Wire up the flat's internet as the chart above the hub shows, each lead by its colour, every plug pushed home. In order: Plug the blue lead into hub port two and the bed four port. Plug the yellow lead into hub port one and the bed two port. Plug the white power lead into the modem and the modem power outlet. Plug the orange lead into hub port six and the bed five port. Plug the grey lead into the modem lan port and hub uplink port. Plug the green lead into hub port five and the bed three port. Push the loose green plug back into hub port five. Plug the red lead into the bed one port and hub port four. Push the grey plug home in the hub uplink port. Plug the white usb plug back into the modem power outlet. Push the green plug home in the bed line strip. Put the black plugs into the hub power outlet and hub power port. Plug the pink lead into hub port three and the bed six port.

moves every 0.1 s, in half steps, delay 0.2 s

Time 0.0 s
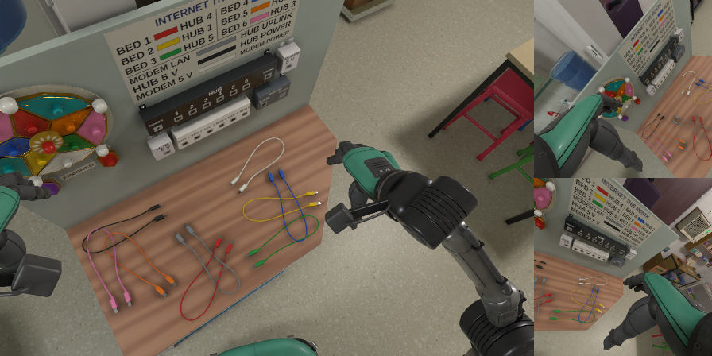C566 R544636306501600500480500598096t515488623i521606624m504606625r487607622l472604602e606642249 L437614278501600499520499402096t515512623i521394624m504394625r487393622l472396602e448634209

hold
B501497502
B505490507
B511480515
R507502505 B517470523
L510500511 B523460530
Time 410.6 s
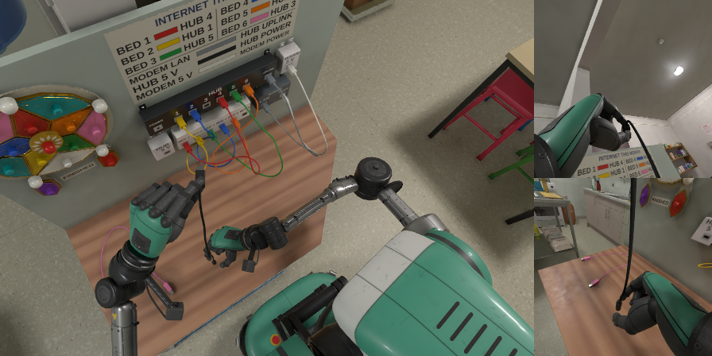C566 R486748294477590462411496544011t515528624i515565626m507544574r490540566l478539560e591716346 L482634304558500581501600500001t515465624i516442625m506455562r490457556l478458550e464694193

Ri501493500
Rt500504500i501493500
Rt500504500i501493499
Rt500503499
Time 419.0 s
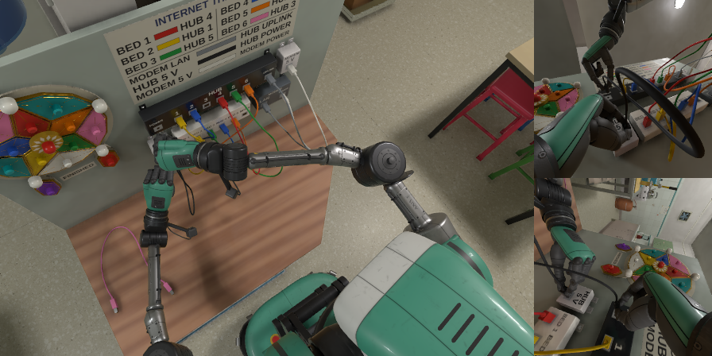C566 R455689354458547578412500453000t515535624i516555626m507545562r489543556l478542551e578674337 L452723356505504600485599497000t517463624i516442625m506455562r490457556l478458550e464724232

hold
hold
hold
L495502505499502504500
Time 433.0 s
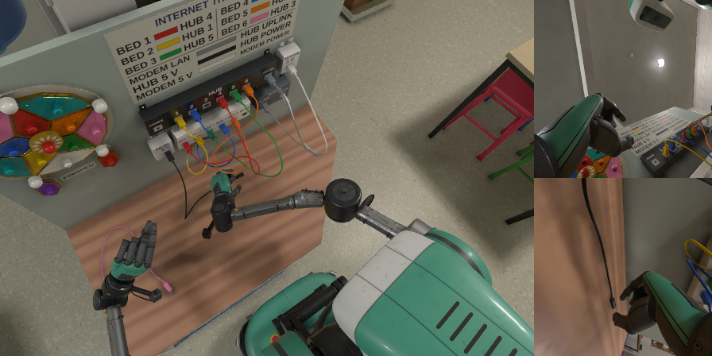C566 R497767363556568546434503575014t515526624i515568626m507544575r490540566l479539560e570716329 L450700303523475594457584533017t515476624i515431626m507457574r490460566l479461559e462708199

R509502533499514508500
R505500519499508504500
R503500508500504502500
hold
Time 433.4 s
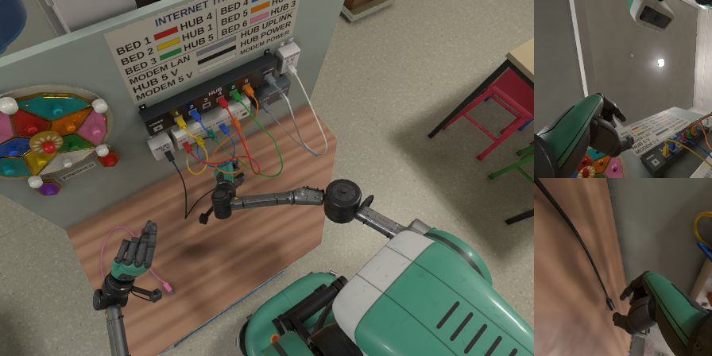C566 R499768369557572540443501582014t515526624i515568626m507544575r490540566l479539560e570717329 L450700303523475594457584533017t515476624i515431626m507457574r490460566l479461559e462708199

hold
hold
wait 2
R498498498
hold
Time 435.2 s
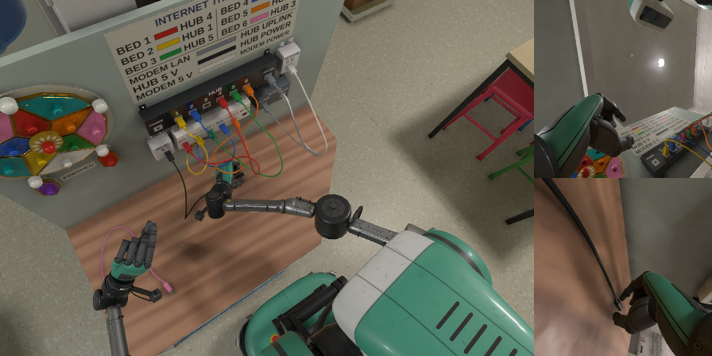C566 R501774370565567536452500588013t515527624i515567626m507544575r490540566l479539560e563718319 L450700303523475594457584533017t515476624i515431626m507457574r490460566l479461559e462708199

R500502500
hold
Rt500504500i500494500
hold
Rt501505500i501493499
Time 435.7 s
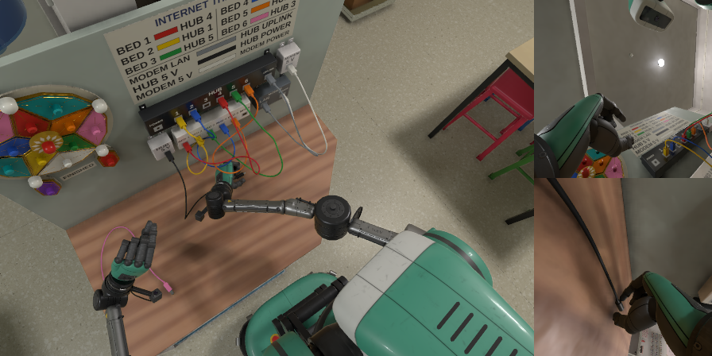C566 R500774370565567536452500588012t515528624i515566626m507544575r490540566l479539560e562718318 L450700303523475594457584533017t515476624i515431626m507457574r490460566l479461559e462708199

Rt500504500i501491499
Rt500504500
Rt500504500i501494500
Rt500504500i501493499
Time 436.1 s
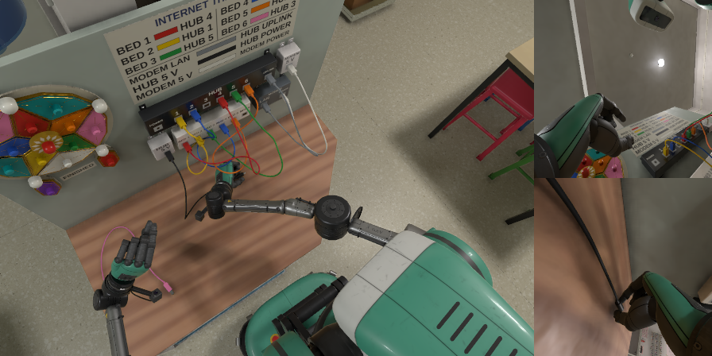C566 R500774370565567536452500587004t515533624i515560626m507544575r490540566l479539560e562718318 L450700303523475594457584533017t515476624i515431626m507457574r490460566l479461559e462708199

Rt501500500i501495499
Rt501507498i502489497m500500499r500500499l500501499
Rt502514495i503483493m500500497r500500497l501500497
Rt502519493i504479491
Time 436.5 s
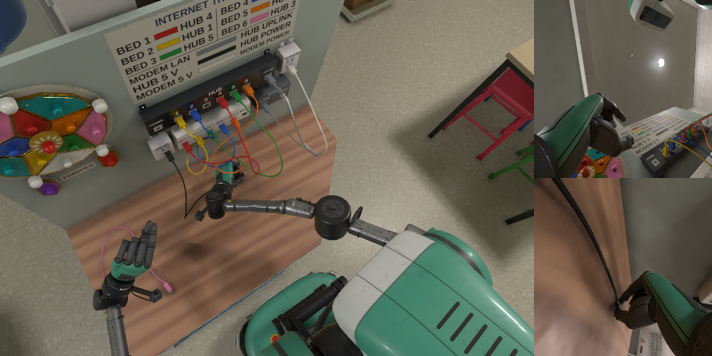C566 R500774370565567536452499587002t515534625i516558626m507544574r490540566l479539560e562718318 L450700303523475594457584533017t515476624i515431626m507457574r490460566l479461559e462708199

Rm500500497r500500497l501500497
Rm500500497r500500497l501500497
Ri502480492m500500497
Rm500500497r500500497l500500498
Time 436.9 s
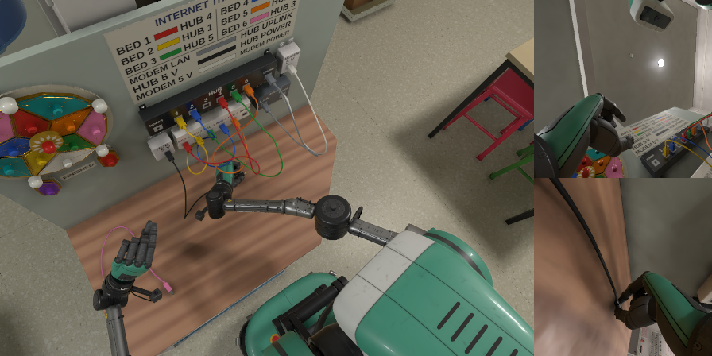C566 R501774371565567536452499588000t515536624i518557626m507544571r490540562l479539556e563718318 L450700303523475594456584533017t515476624i515431626m507457574r490460566l479461559e462708199

Rm500500497r500501497l500500498
hold
Rm500500497r500501498l500501498
hold
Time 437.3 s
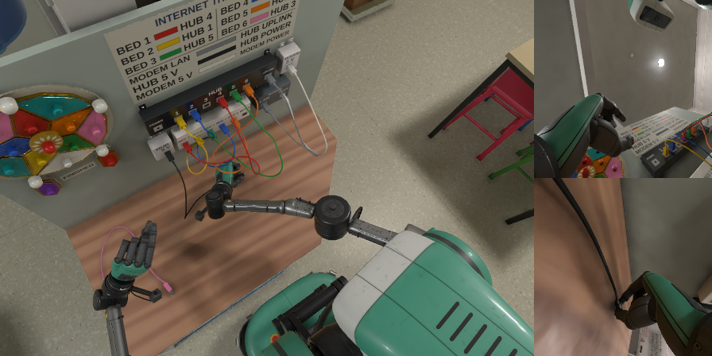C566 R500774370565567536452499588000t515536624i516557626m507544567r490541558l479539553e562718318 L450700303523475594457584533017t515476624i515431626m507457574r490460566l479461559e462708199

R500500498m500500497r500501498
R502494498
R499486494500494500500m500501498r500501499l500501499
R494476487506482497500t502512496i503485495r499501499
R492478475509468495500t501508498i501490497l500501499
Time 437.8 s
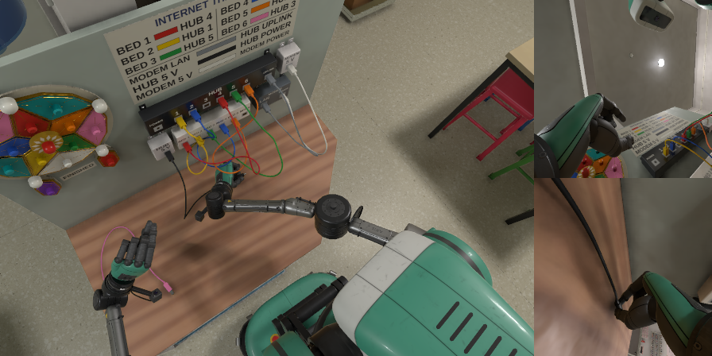C566 R500773370564567537450500587000t515536624i516557626m507544564r490542557l478540552e564718320 L450700303523475594457584533017t515476624i515431626m507457574r490460566l479461559e462708199

R495488468513458494500r500501499
R500494460514454496500t501509497i501489496l500501500e552522551
R500488447514450498500t502512496i502487495r500501500e557528546
R498478436512450502500t502514495i503486494
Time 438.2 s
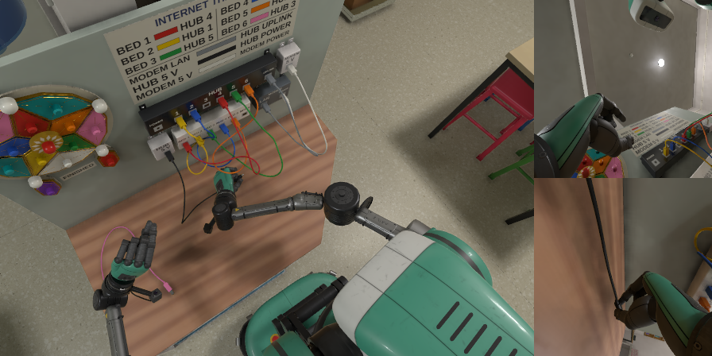C566 R499770364553561559428495569001t515535624i516557626m507545563r490543556l478541551e573720331 L450700303523475594457584533017t515476624i515431626m507457574r490460566l479461559e462708199

R495468426511452506500t502516495i503484494
R489458425509458509500t502518494i503483493
R481452430507464509500t503519493i503481492
R473446441503470510500t502518493i503480492
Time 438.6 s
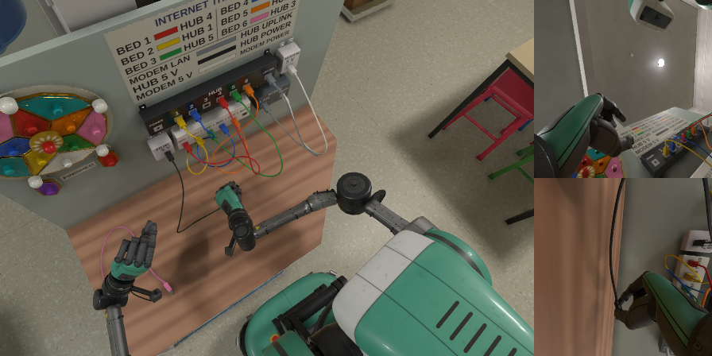C566 R496763351527557578409487540000t515535624i517557626m507545563r490543556l478542551e582721338 L450700303523475594457584533017t515476624i515431626m507457574r490460566l479461559e462708199

R464444451500476512500
R460438460498478512500t503512496i498485494
R460434466496480513500t504507498i497490496e490472503
R464428473492482513500t505508498e495468507
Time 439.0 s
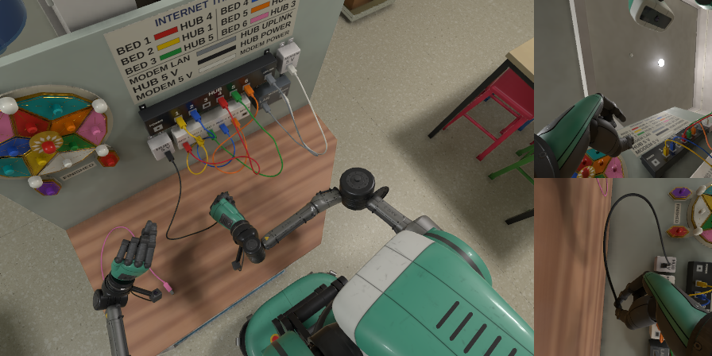C566 R489752340506557582405479522000t514536624i520556626m507545563r490543556l478542551e581718340 L450700303523475594457584533017t515476624i515431626m507457574r490460566l479461559e462708199

R467424483490482514500i500491497e500470510
R472420490488482514500t502510497e508474515
R477418497488480514500e517474520
R482416505488478516500e526476522
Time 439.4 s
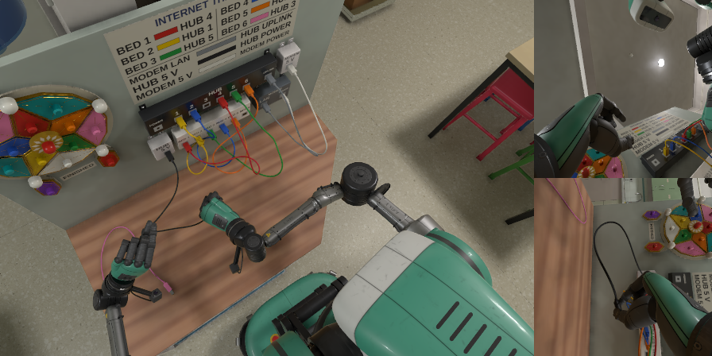C566 R481736336490562578405471511001t517535624i516557626m507545563r490543556l478542551e581712342 L450700303523475594457584533017t515476624i515431626m507457574r490460566l479461559e462708199

R486416512491476520500e534478527
R486420514495474521500t500509497e538482527
R480422517497472521500t500510497i502489496e536482523
R475422520499472518500t500509498i502490497
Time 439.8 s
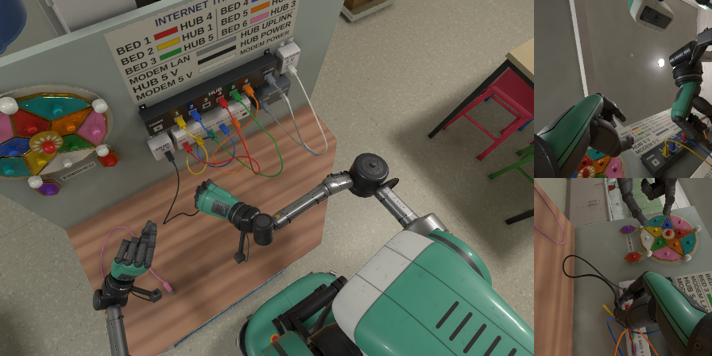C566 R477719337469564570409460497001t517535624i516557626m507545563r490543556l478542551e587707347 L450700303523475594457584533017t515476624i515431626m507457574r490460566l479461559e462708199

R470426519496474517500t500510497
R466430517496476517500t500512496i502488496
R466436517496478515500t501514495i502486494
R469444521496480515500t501516495i502484494
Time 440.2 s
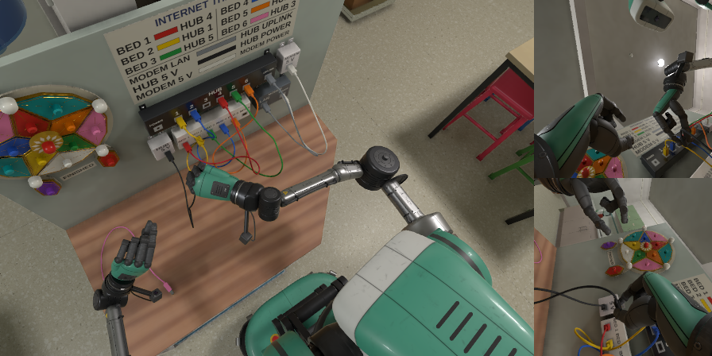C566 R469704341449561561416448482001t516535624i516557626m507545563r490543556l478542551e591703349 L450700303523475594457584533017t515476624i515431626m507457574r490460566l479461559e462708199

R471450523494482515500t502517494i503482493
R474460526494484517500t502519493i504481492e498490500
R476466530494488517500
R480476531496490515500i500480491
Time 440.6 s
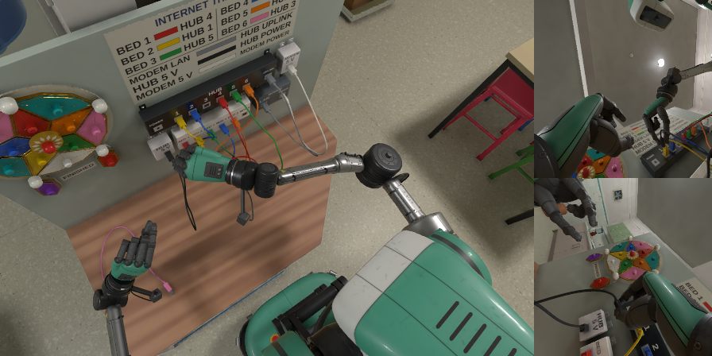C566 R462693345436557551425439473000t516535624i520556626m507545563r490543556l478542551e591700349 L450700303523475594457584533017t515476624i515431626m507457574r490460566l479461559e462708199

R484482531498492512500t505512496i493486494
R488490528498496510500t509505499i492491497
R492494526498498510500i495490496
R494496517i500490497
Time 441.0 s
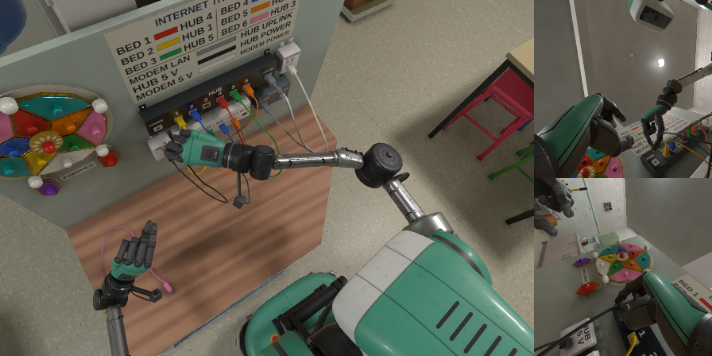C566 R459689351428552546433432471000t512536624i518556626m507545563r490543556l478542551e591701349 L450700303523475594457584533017t515476624i515431626m507457574r490460566l479461559e462708199

R497496509501498504500i500491497
Rt501511497i501492497
hold
hold
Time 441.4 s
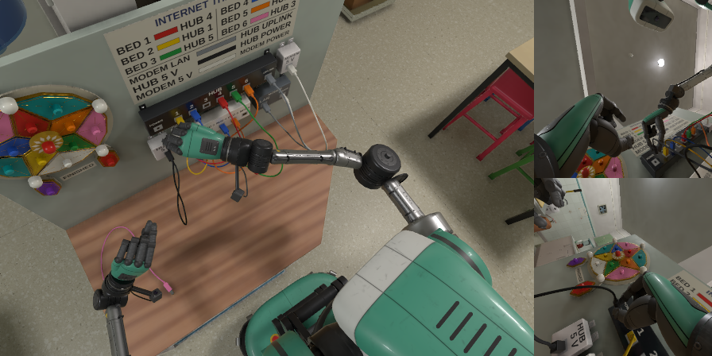C566 R458688354426549545435430470001t518534625i516556626m507545563r490543556l478542551e591702349 L450700303523475594457584533017t515476624i515431626m507457574r490460566l479461559e462708199

hold
Rt500510497
hold
hold
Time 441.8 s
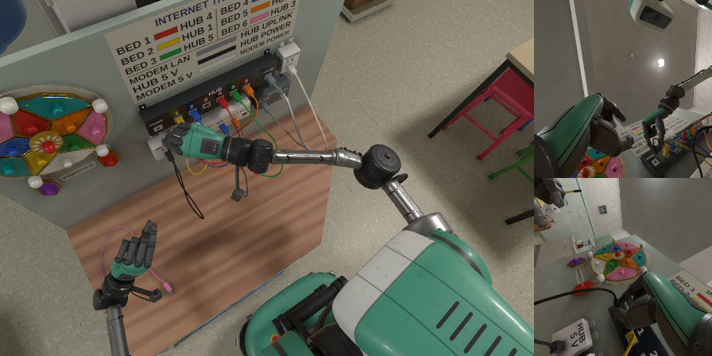C566 R458688354426549545435430470001t518535625i516556626m507545563r490543556l478542551e591702349 L450700303523475594457584533017t515476624i515431626m507457574r490460566l479461559e462708199

hold
hold
Rt499510497
hold
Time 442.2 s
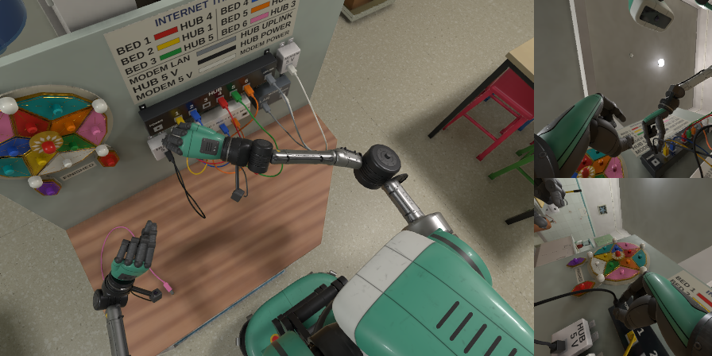C566 R458688354426549545435430470001t518535625i516557626m507545563r490543556l478542551e591702349 L450700303523475594457584533017t515476624i515431626m507457574r490460566l479461559e462708199

hold
hold
hold
hold
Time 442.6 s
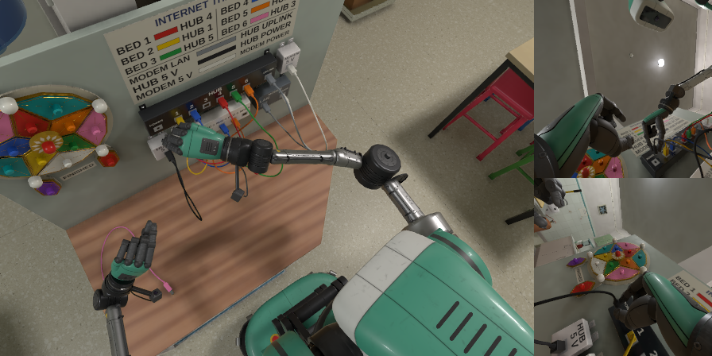C566 R458688354426549545435430470001t516535624i516557626m507545563r490543556l478542551e591702349 L450700303523475594457584533017t515476624i515431626m507457574r490460566l479461559e462708199

hold
hold
hold
hold
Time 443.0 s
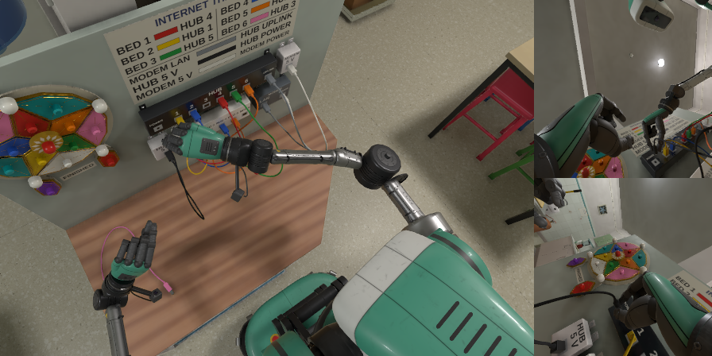C566 R458688354426549545435430470001t516535624i516557626m507545563r490543556l478542551e591702349 L450700303523475594457584533017t515476624i515431626m507457574r490460566l479461559e462708199

hold
hold
hold
hold
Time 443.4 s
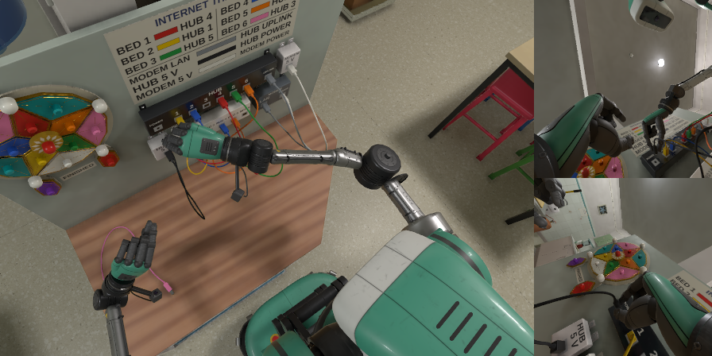C566 R458688354426549545435430470001t516535624i516557626m507545563r490543556l478542551e591702349 L450700303523475594457584533017t515476624i515431626m507457574r490460566l479461559e462708199

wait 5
Re495516497
Re491526493
R498502498501496496500 L488488502
R496498503502492490500 L473472508502498502500
R495498505502488488500 L469458521509488509500
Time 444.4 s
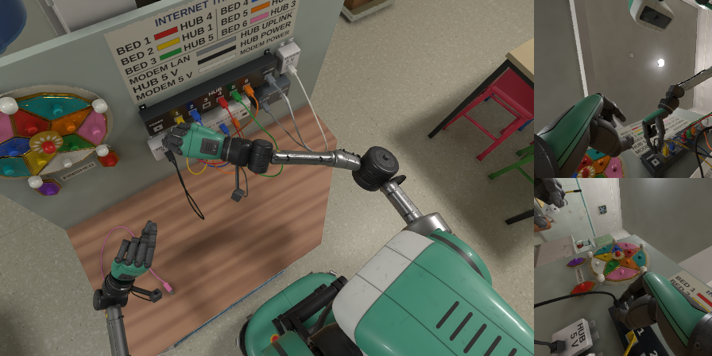C566 R457689354426550545435430470001t516535624i516557626m507545563r490543556l478542551e590704348 L450700303523475594457584533017t515476624i515431626m507457574r490460566l479461559e462708199

R495498507502488488500t501511497i502490497 L475448536517478518500
R495500505504488485500t501510497i501491497e502430498 L479444548522472523500
R497496507504488485500t501512496i501489496 L482442553524470525500
R497496509502488486500t501514495i501486495 L486444557524468527500
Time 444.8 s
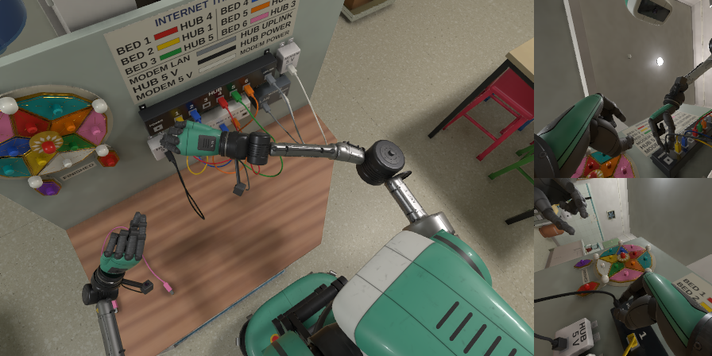C566 R456689354427555540432437463001t516535625i517557626m507545563r490543556l478542551e590690349 L444691309516469594446577535017t515476624i515431626m507457574r490460566l479461559e461709205

R497496509502490488500t502516494i503485494 L491448560524468527500
R495496507502490488500t501512496i502488496e482486489 L493454558522472523500
R495496505502488486500t501509497i502491497 L494462555519476519500
R495494505502486488500i501491497 L496470551512484512500
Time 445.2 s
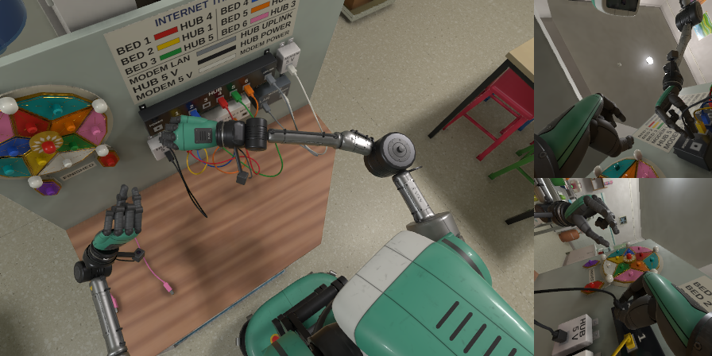C566 R455689356430561536429445456000t516535624i516556626m507545563r490543556l478542551e589681347 L440679321504454589426558533017t515476624i515431626m507457574r490460566l479461559e459712217

R494500503502486488500t501511497i501490497 L497480545505492505500
R496500503503490491500t501510497i501491497 L499488531
hold
Rt501509497
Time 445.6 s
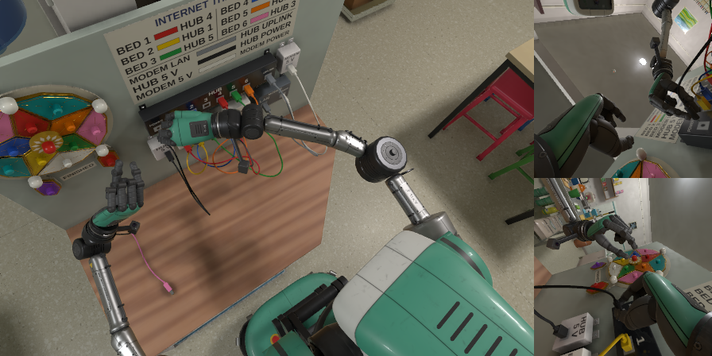C566 R454688357433567531429452449001t515535624i516557626m507545563r490543556l478542551e584685344 L439673331499448585418550529017t515476624i515431626m507457574r490460566l479461559e460712227

hold
hold
hold
R498498502502502500500
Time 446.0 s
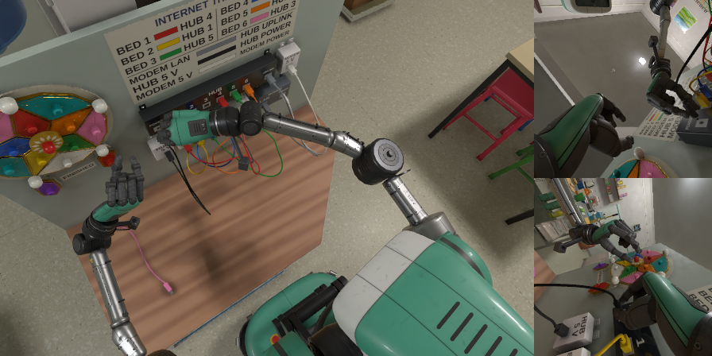C566 R454688357433568530429453448001t515535624i516557626m507545563r490543556l478542551e584685344 L439673331499448586418550529017t515476624i515431626m507457574r490460566l479461559e460712227

R497498507502504500500
R497498507502506502500
R499498506502506502500
R499498504
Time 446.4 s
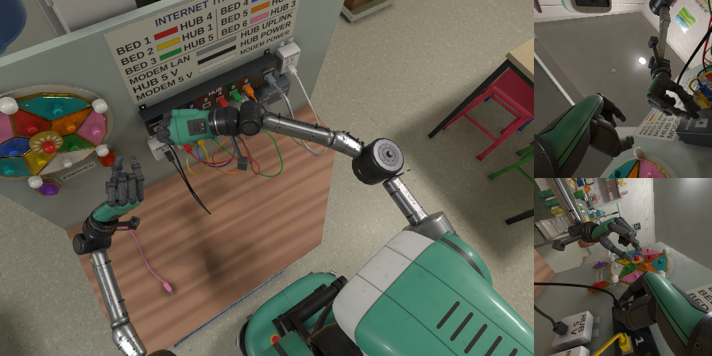C566 R454688358434567533428453449001t515535624i516557626m507545563r490543556l478542551e583684344 L439673331499448586418550529017t515476624i515431626m507457574r490460566l479461559e459712227

hold
hold
hold
hold
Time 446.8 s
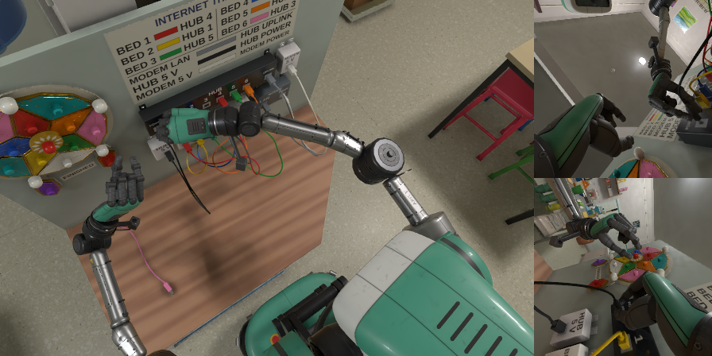C566 R454688359434567534427453450001t515535624i516557626m507545563r490543556l478542551e583684344 L439673331499448586418550529017t515476624i515431626m507457574r490460566l479461559e459712227

hold
hold
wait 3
R498500500498498498500
R497500505
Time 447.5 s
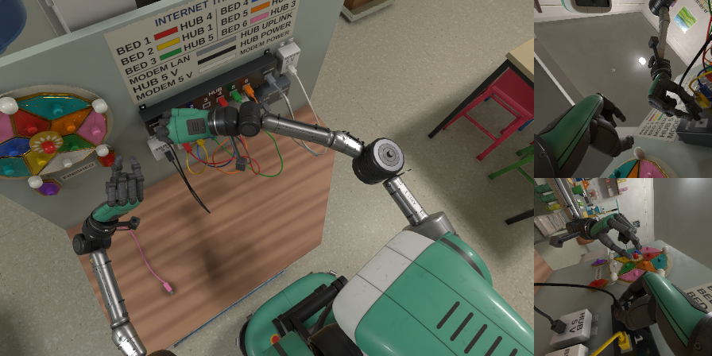C566 R454688359434567534427453450001t515535624i516557626m507545563r490543556l478542551e583684344 L439673331499448586418550529017t515476624i515431626m507457574r490460566l479461559e459712227

R495500507
hold
R499500504t500511497
Rt500513496i502489496
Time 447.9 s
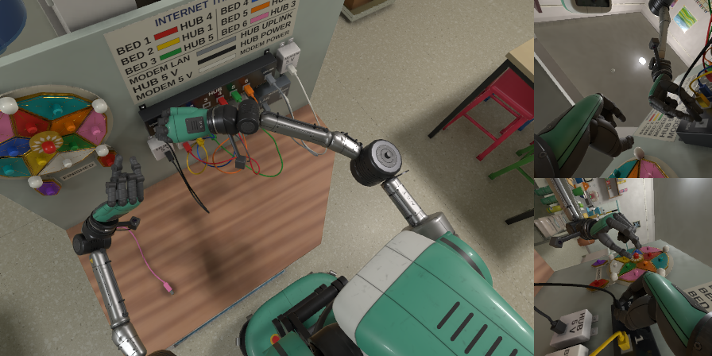C566 R453688359434568533427453450001t516535624i516556626m507545563r490543556l478542551e581684343 L439673331499448586418550529017t515476624i515431626m507457574r490460566l479461559e459712227

Rt500515495i502487495
Rt500516494i502485494
Rt500518494i503483494
Rt500519493i503482493
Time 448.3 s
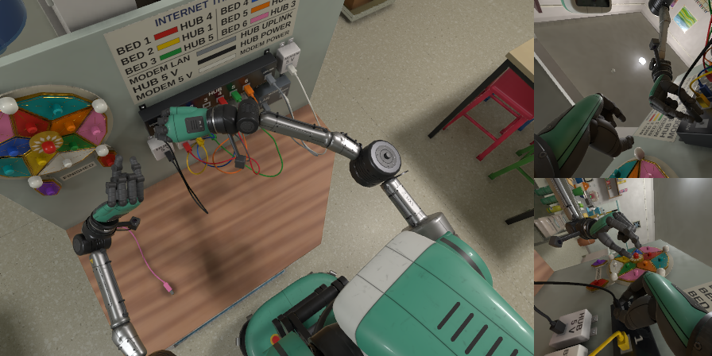C566 R453688359434568533427453450001t516535624i516556626m507545563r490543556l478542551e581684343 L439673331499448586418550529017t515476624i515431626m507457574r490460566l479461559e460712227

hold
R499500506i503481492
hold
R497500509
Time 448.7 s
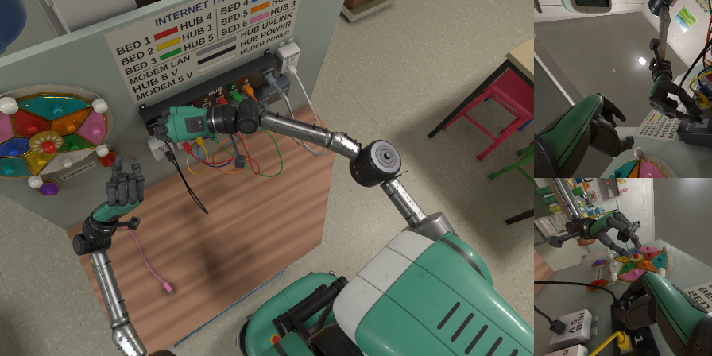C566 R453688359434568533427453450000t516536624i516556626m507545563r490543556l478542551e581684343 L439673331499448586418550529017t515476624i515431626m507457574r490460566l479461559e459712227

hold
R497502509
hold
hold
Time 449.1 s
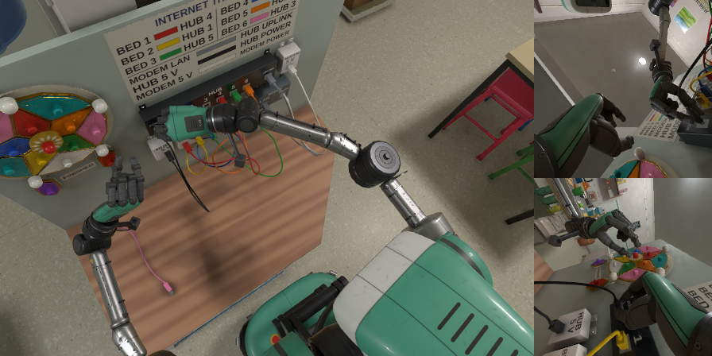C566 R453688360434568533427453450000t516536624i516556626m507545563r490543556l478542551e581685342 L439673331499448585418550529017t515476624i515431626m507457574r490460566l479461559e459712227

hold
R499504508
R498504510
R496504511
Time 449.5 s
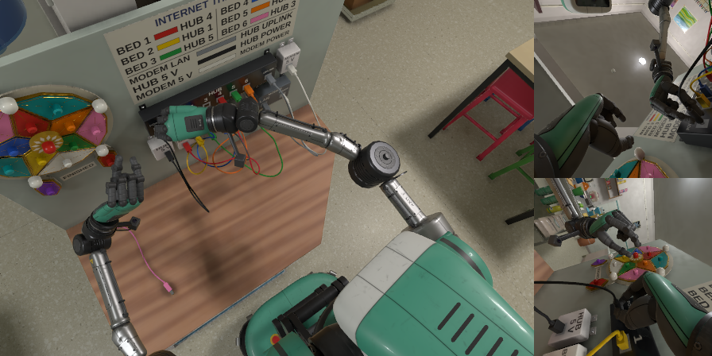C566 R453688360434568533427453450000t516536624i516556626m507545563r490543556l478542551e581685342 L439673331499448585418550529017t515476624i515431626m507457574r490460566l479461559e459712227

R496504511
hold
hold
hold
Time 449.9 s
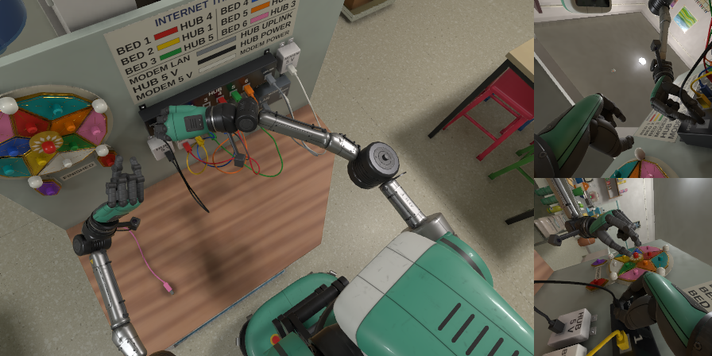C566 R452688360434568533427453449000t517536624i516556626m507545563r490543556l478542551e580685342 L439673331499448585418550529017t515476624i515431626m507457574r490460566l479461559e460712227

R496504515
R495504519
R493506521
R493506521
Rt496518493
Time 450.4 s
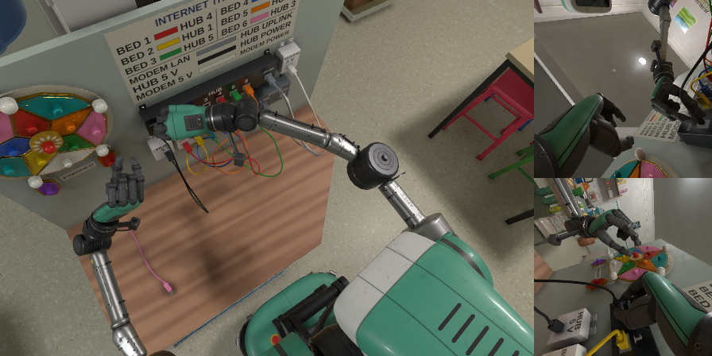C566 R452688361434568532428453449000t518536624i516556626m507545563r490543556l478542551e579685341 L439673331499448585418550529017t515476624i515431626m507457574r490460566l479461559e460712226

R495508519
R495508519
hold
hold
